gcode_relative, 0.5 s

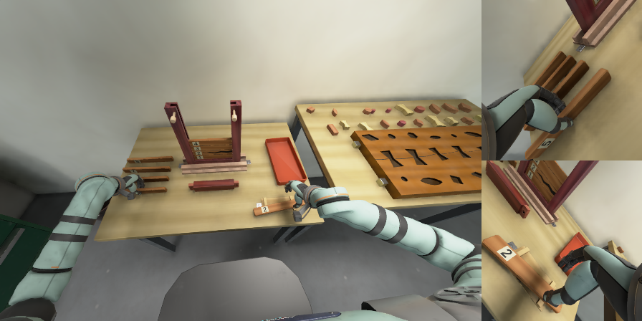R 365 -228 800, 0 0 -100, 99 11 0, 49, tips 13 8 104, 18 70 105, 4 70 106. L 483 359 740, -8 2 -100, -99 6 9, 7, tips 13 -31 105, 18 -50 104, 4 -50 102. Base. Camera 146 -9 1344, 60 -8 -80, -11 -99 2

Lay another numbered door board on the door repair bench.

T1 G91 G1 X0.0 Y0.0 Z0.0 A0.0 B0.0 C0.0 S48.4
T2 G91 G1 X0.1 Y-0.2 Z0.9 A0.0 B0.0 C0.0 S10.2
T2 M100 (thumb) -0.4 13.2 4.1
T2 M100 (index) 0.8 -9.2 2.8
T2 M100 (middle) -0.2 -6.9 2.0
